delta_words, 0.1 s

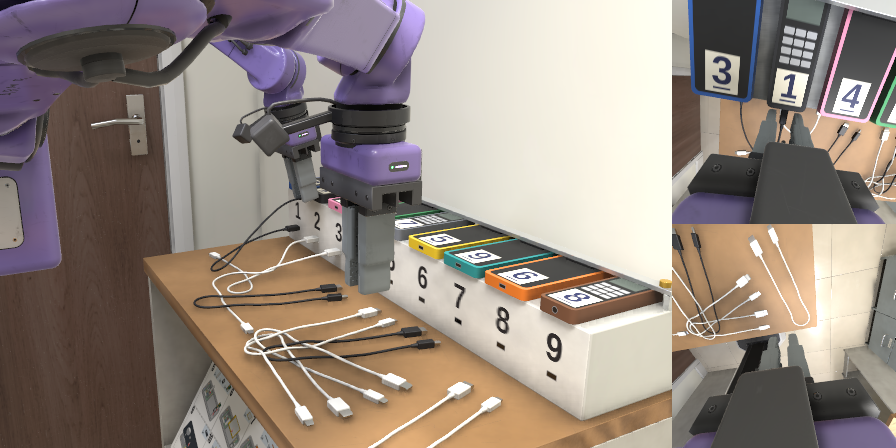R 28 214 584, 0 100 0, 46 0 -89, 14. L -53 267 1139, 20 98 10, 47 0 -88, 22. Base. Camera 387, 0 27 96, 100 0 0

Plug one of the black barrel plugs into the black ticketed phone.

R right 0 L left 1 tipaway 0 close 1 B500500500
